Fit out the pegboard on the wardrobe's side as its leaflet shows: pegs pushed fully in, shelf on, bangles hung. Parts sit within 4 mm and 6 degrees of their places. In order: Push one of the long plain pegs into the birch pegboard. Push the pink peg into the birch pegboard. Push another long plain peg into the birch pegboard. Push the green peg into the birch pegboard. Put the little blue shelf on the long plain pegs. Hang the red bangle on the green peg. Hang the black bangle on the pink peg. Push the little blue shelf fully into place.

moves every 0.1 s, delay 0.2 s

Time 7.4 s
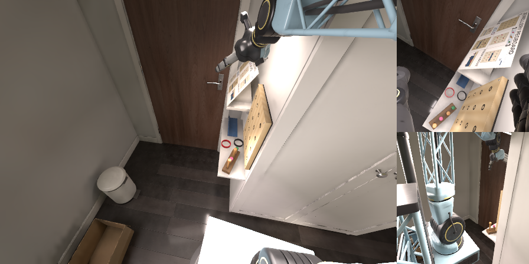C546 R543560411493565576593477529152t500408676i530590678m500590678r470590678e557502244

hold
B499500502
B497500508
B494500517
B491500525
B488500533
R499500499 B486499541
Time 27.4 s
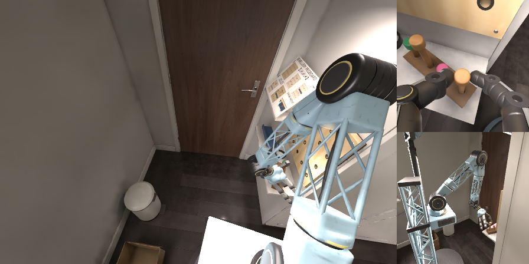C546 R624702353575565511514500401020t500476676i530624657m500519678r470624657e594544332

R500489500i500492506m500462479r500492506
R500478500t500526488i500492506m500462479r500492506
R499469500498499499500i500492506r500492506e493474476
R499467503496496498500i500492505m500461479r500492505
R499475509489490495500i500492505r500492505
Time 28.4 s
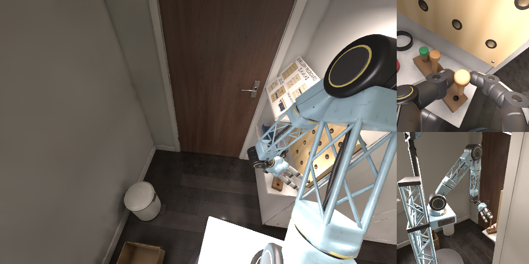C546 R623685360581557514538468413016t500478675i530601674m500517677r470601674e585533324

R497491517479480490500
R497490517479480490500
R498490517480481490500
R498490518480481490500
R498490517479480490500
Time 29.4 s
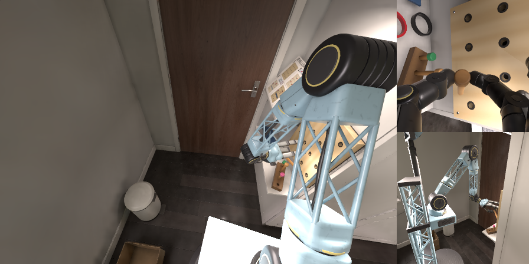C546 R620674379582545535548412500016t500478675i530598676m500517677r470598676e575532324

R498490517479481491500
R498489517480481491500
R498489517480481491500
R498490516480481491500
R498492513484485493500
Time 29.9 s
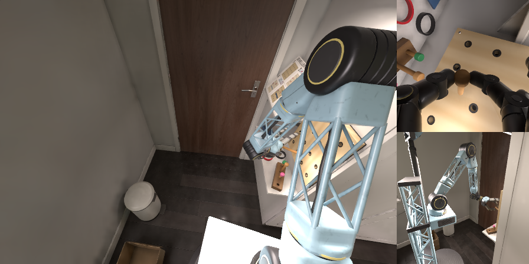C546 R619669388576546546523415547016t500478675i530598676m500517677r470598676e572527319

R499494509489489495500
R500497505494494497500
hold
hold
R500499500501500501500
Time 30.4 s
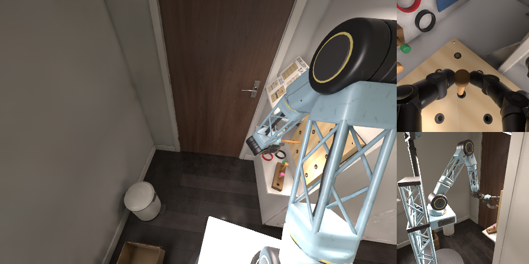C546 R618666393572548550506424565016t500478675i530598676m500517677r470598676e571525316

R501499501
R502499501
R503499501
R504498501500501501500
R505498500
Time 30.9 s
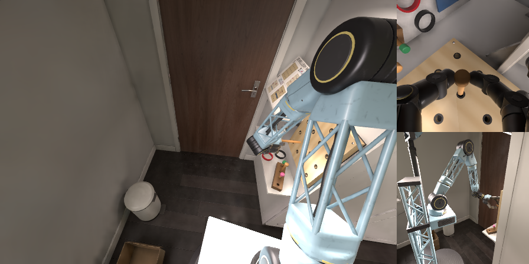C546 R619666393572549550507424564016t500478675i530598676m500517677r470598676e571525315

R506499500
R506500499
R506500499
R505500499
R506500499
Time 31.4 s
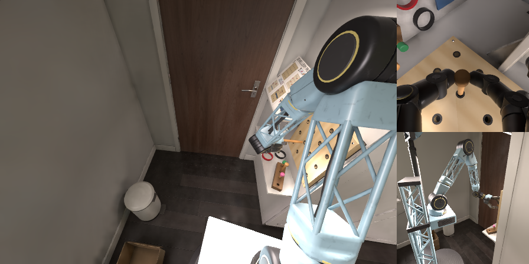C546 R622665393572549549508424564016t500478675i530598676m500517677r470598676e572524315

R506500499
R506500499
R506500499
R506500499
R506500499
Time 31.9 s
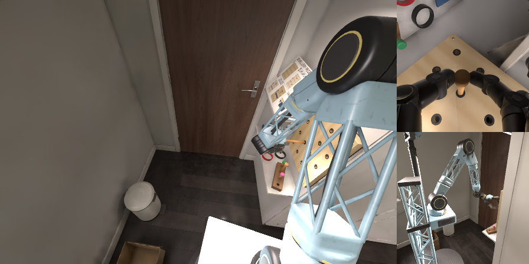C546 R625666393572549549508424564016t500478675i530598676m500517677r470598676e574524314

R506500499
R506500499
R506500499e506500498
R505500499
R506499499
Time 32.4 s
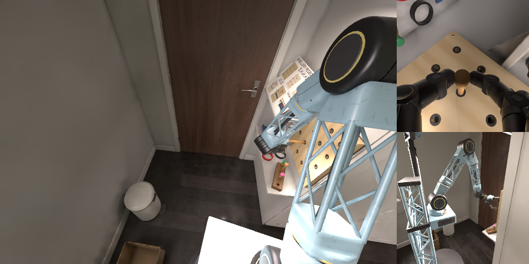C546 R628666392572549549508424564016t500478675i530598676m500517677r470598676e575524314

R506499499
R506500499
R504500499
R500500500
hold
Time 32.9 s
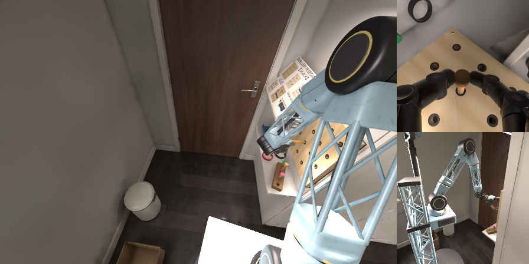C546 R630665392571549550508424564016t500478675i530598676m500517677r470598676e577524313

hold
hold
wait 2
R501500499t500520492i500500499m500470486
Rt500507498i500500499m500489497
Rt500499500i500501500m500499500
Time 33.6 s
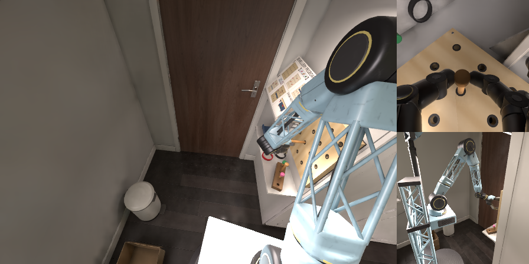C546 R630665392572549550508424564016t500478675i530597676m500518677r470598676e577524314

Ri500501500m500500499
Rm500500499
Rt500500499m500500499
Rt500497500m500502500
Rt500492500i500509495m500508500r500509495
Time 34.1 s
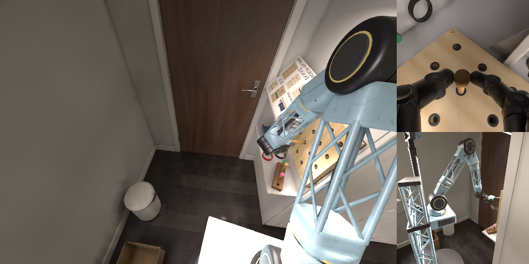C546 R630665392572549550508424564021t500476675i530598675m500520678r470598676e577524314

Rt500489500i500516490m500511500r500515491
Rt500493500i500520487m500508500r500515491
Rt500498500i500515490r500513491
R493500501i500511491r500510492
R481500503i500506495r500509492
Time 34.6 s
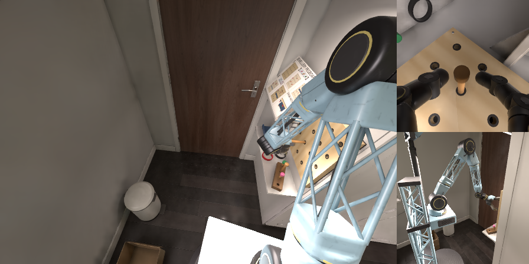C546 R630665392572549550508424564040t500467675i530618663m500530678r470615666e577524314

R473502502503503501500i500505496r500509492
R472506498509508504500r500509492
R476511495514513508500i500503497r500508493
R484513491518516510500r500505496
R490515489520518511500
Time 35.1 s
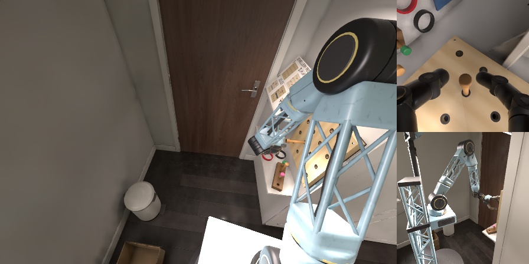C546 R618668391574548547523416550039t500467675i530624658m500530678r470623658e572526317

R494517487520518512500
R496517487520518512500
R498517485520518511500
R500518484520519511500
R502520484520519511500
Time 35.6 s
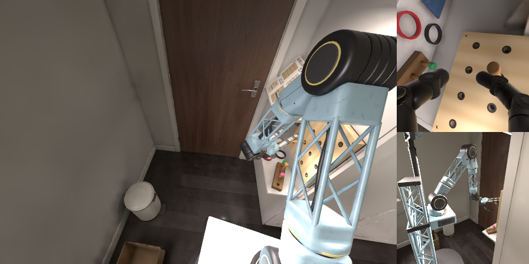C546 R615677383578548540551414505039t500467675i530625657m500530678r470625657e574532325

R504520483521519511500
R505520482521518511500
R506519482520518512500
R507519482520518512500e520511506
R506518484520518512500e521511505
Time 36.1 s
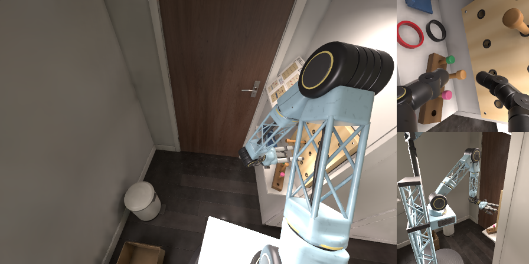C546 R617687375579552532561431460039t500467675i530625657m500530678r470625657e580539331

R505518484520518511500e520511504
R504517484520518511500e518509503
R503517484520518512500e519509502
R503515486520518512500e520507500
R502515487520518511500
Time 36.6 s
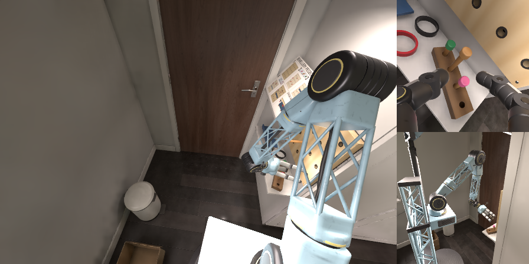C546 R620697365577559526550471418039t500467675i530625657m500530678r470625657e590544333

R501513489518516510500
R501509492514512508500
R501505494508508505500
hold
hold
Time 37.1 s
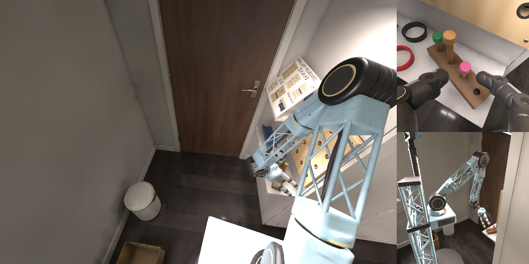C546 R620703361574563524531499405039t500467675i530625657m500530678r470625657e598547333

R500500500500500500500
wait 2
R506507501
R513515502
R517520504
R517520504
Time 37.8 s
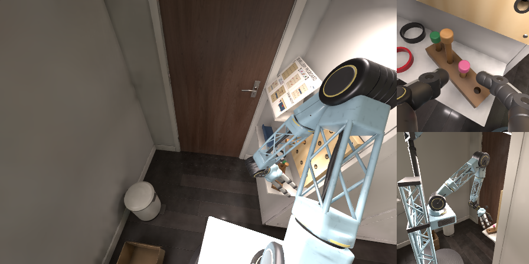C546 R623706361574563524531499405039t500467675i530625657m500530678r470625657e601550334

R515518504
R513515504
R508508503
hold
hold
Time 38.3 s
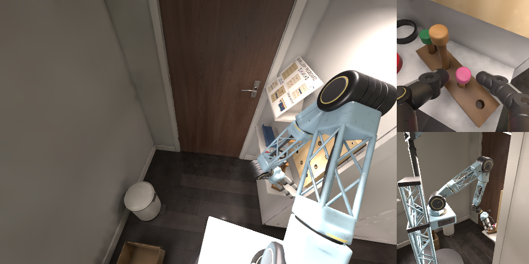C546 R630714364574563524531499405039t500467675i530625657m500530678r470625657e606558338

hold
Rt500502500m500497500
Rt500504500m500496500
Rt500504501
Rt500504501m500496501
Rt500504500m500496500
Rt500505500m500495500
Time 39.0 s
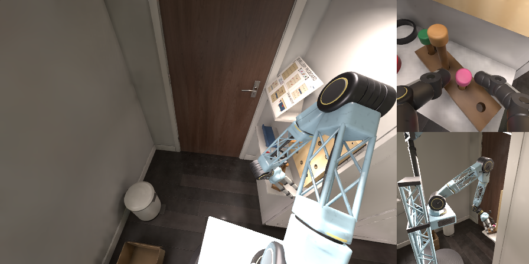C546 R630714364574563524531499405033t500471676i530625657m500527678r470625657e606558338

Rt500505500m500495500
Rt500505500m500495500
Rt500505500m500495500
Rt500501500m500498500
Rt500510496i500496503m500484493r500497503
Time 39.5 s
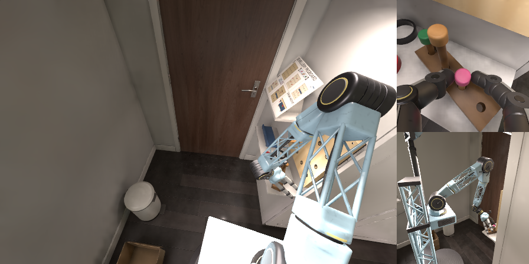C546 R630714364574563524531499405021t500476676i530625657m500521678r470625657e606558338

Rt500519492i500493506m500469485r500493506
Rt500526487i500493506m500460478r500493506
Ri500492506r500492506
R500494499t500526488i500492506r500492506
R500484499t500525489i500492506r500492506
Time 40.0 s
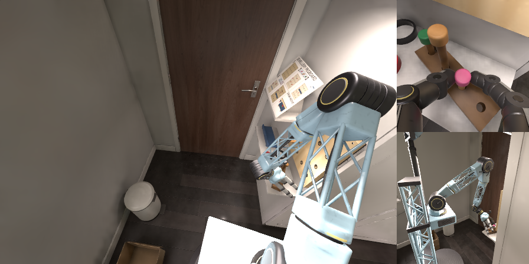C546 R630714364574563524531499405016t500479675i530617663m500519677r470618663e606558338

R500474499i500492505r500492505
R500469500i500492505r500492505
R496468505496497496500i500492505r500492505
R490470513490492489500i500492505r500492505
R484473521486488484500i500492504r500493504
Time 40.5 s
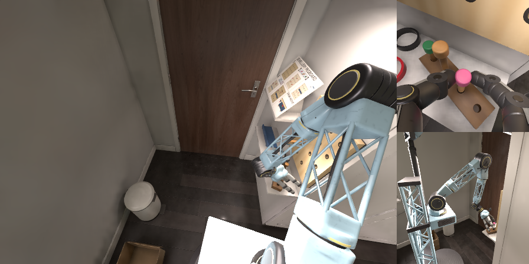C546 R630703363574563524532499405016t500479675i530606671m500519677r470607670e601546330

R480474526484487481500e464501515
R478472528483487480500
R475471529483487479500i500497501r500498500
R473470530484486479500
R471469531484486480500r500498501
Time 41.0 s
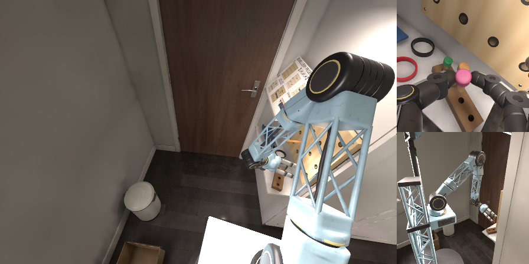C546 R619686377586543528546459422016t500479675i530596676m500519677r470598675e582544336

R470468532484487480500r500497501
R470467533484487480500
R475467533484486480500
R485466530484486480500
R498467527484486480500
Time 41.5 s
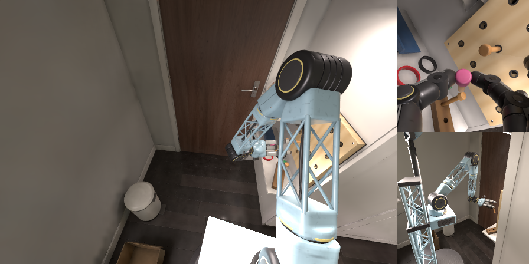C546 R605668394589522540541423451016t500479675i530595676m500519677r470594676e565543337

R512469525484486480500
R527471521484486481500
R539473517484486481500
R547476513486487483500
R551479510488489485500
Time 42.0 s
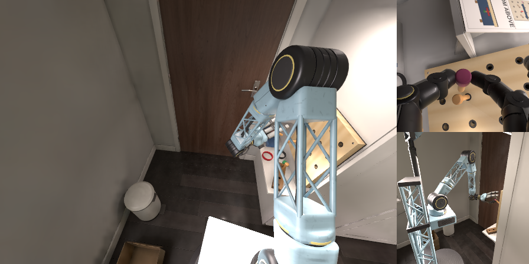C546 R610653406583507556520404482016t500479675i530595676m500519677r470594676e564537332

R547484506490491488500
R538489503492493491500
R524494501495495495500
R511498500
hold
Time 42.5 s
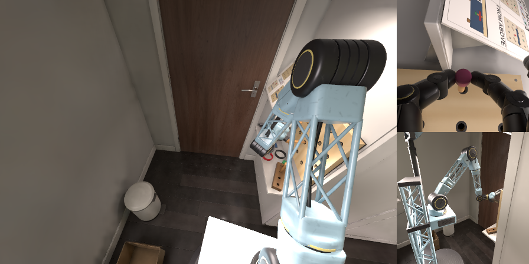C546 R632644411574500568498400503016t500479675i530595676m500519677r470594676e572534327

hold
hold
hold
R501500500
R502500500
R503500500
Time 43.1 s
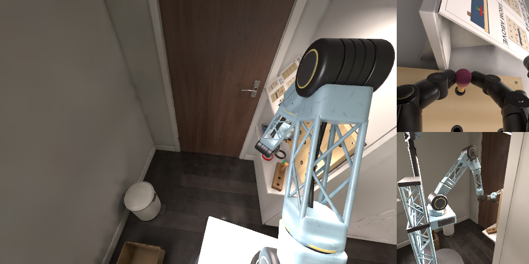C546 R634644411573501569498400503016t500479675i530595676m500519677r470594676e572534327

R503501499
R503501499500499500500
R505500499
R506500499
R506500500
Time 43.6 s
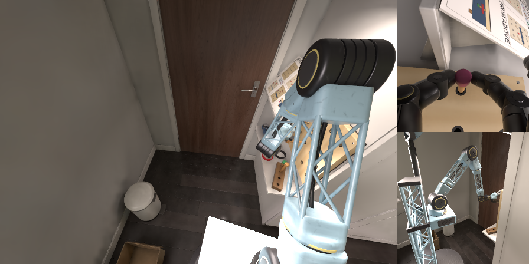C546 R636644410572501569498400503016t500479675i530595676m500519677r470594676e573534327

R505500500
R505500499
R506500499
R506500499
R506499499
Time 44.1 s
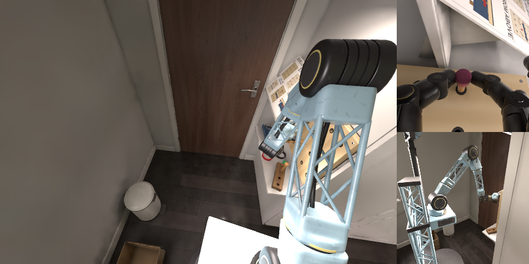C546 R638644410572501569498400503016t500479675i530595676m500519677r470594676e575534327

R506499499
R506500499
R506501499
R506500499
R506499499
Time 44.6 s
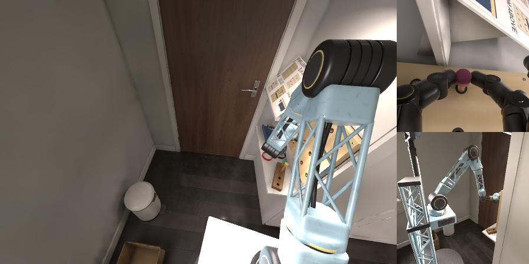C546 R642644410572501569498400503016t500479675i530595676m500519677r470594676e576534327

R506500499
R506500499
R506500499
R505500499
R500500500
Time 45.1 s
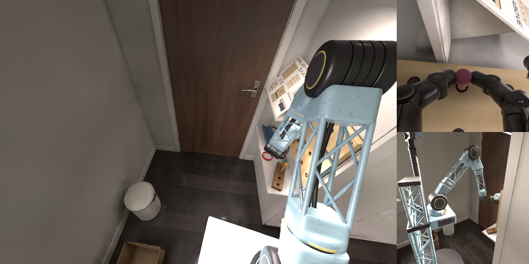C546 R644644409572501570498400503016t500479675i530595676m500519677r470594676e578534327

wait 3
Rt500524489m500460478
hold
Rt500522491m500463481
R501500499t500510496m500482493
Rt500499500m500499500
Rm500501500
hold
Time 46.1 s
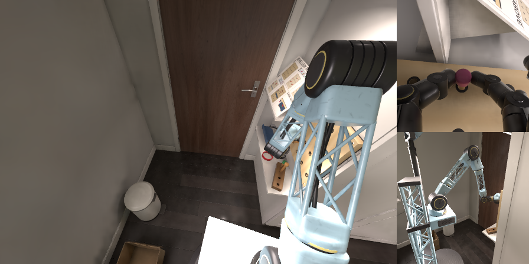C546 R644644409572501569498400503017t500479675i530595676m500519678r470594676e577534327

Rt500499500
Rt500498500m500501500
Rt500494500i500505497m500505500r500506498
Rt500490500i500516491m500509499r500516492
Ri500517491m500507500r500517491
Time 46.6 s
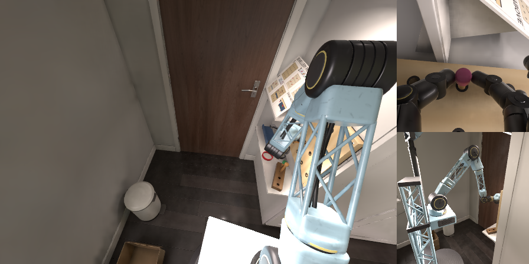C546 R644644409572501569498400503023t500476675i530595676m500522678r470594676e578534327

Rt500496500i500521487r500516490
Rt500499501i500515489r500515489
R491500501i500511492r500512490
R479500503i500506495r500508493
R470503501504504503500
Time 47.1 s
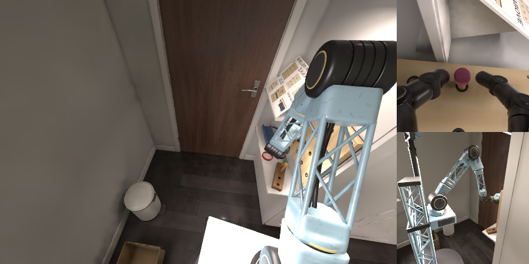C546 R643644409572501569498400503038t500468676i530621660m500530678r470620661e577534327

R468509497509508508500r500502498
R471516493514512512500
R477520489518515515500
R481523486519517516500
R482523485519517516500r500501500
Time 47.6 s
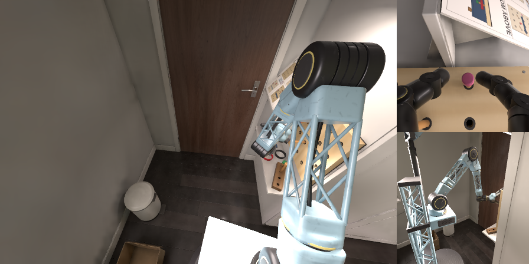C546 R630649407580501560511401488038t500468676i530625657m500530678r470624657e571538332

R482524484519517517500
R483525484519517517500
R484527482519517517500
R485527482519517517500
R487527481519517517500
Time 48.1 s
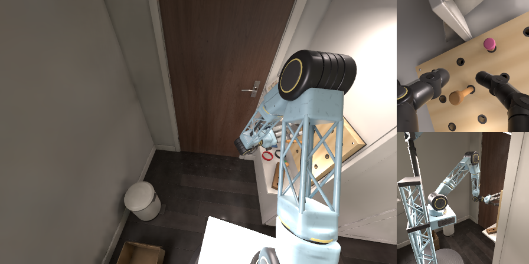C546 R621662398593512536530419450038t500468676i530625657m500530678r470625657e570545338

R490527480519517517500
R495527480519517518500
R500525480518517518500
R505524480518516518500
R509523480519516518500
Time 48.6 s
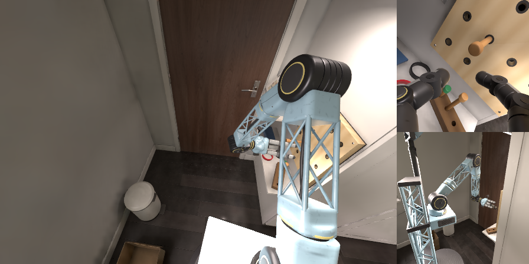C546 R616678386593534514529456415038t500468676i530625657m500530678r470625657e576547339

R515521480519517517500e531492485
R518519481518516517500
R519516484515513515500
R516512487511510512500
R510507493507506507500
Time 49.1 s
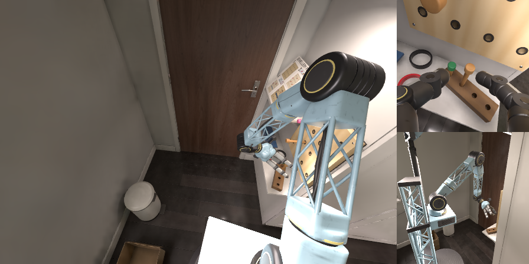C546 R623689377582558505510493401038t500468676i530625657m500530678r470625657e589543332

hold
R500500499
hold
hold
hold
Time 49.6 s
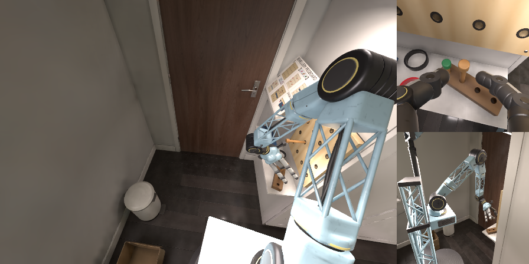C546 R626691375578562504505500400038t500468676i530625657m500530678r470625657e593542330

R507507500
R514515500
R519521500
R519521500
R518518500
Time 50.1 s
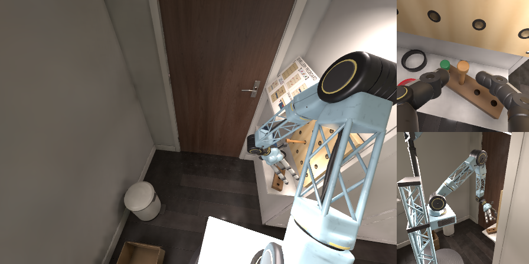C546 R629695375578562504505500400038t500468676i530625657m500530678r470625657e596546332

R515514500
R508508500
hold
R500500500
hold
